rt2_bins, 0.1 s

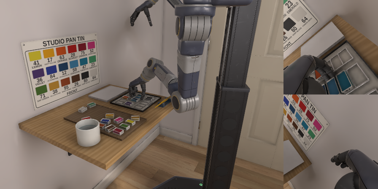R 367 -384 408, 0 0 -100, 100 0 0, 96, tips 15 -12 123, 21 106 124, 4 106 125, -13 107 122, -28 104 102. L 347 -150 23, 2 -1 -100, -94 35 -2, 38, tips 15 -19 124, 24 -72 125, 6 -72 124, -10 -43 56, -22 -42 51. Base. Camera 117 965 495, 17 -91 -37, -98 -18 0

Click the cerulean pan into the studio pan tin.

0 128 128 128 128 128 128 0 128 128 128 128 128 128 128 128 128 128 128 128 128 128 128 128 128 130 128 128 128 141 128 128 128 128 127 128 128 128 128 128 128 128 128 128 128 128 128 128
